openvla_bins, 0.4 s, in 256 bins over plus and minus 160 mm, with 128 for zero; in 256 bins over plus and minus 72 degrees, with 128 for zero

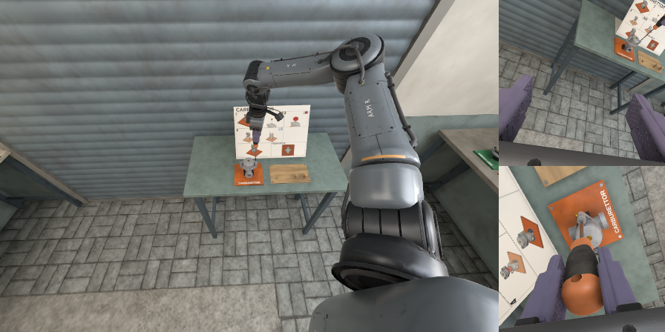R 34 -131 827, 0 62 79, -19 77 -60, 33. L -453 330 203, 12 -34 93, 95 -22 -21, 94. Base. Head -65 52. Camera 862, 0 -62 -79

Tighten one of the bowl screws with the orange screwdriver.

128 127 129 129 78 64 63 128 128 128 128 128 128 255 128 128 128 128 128
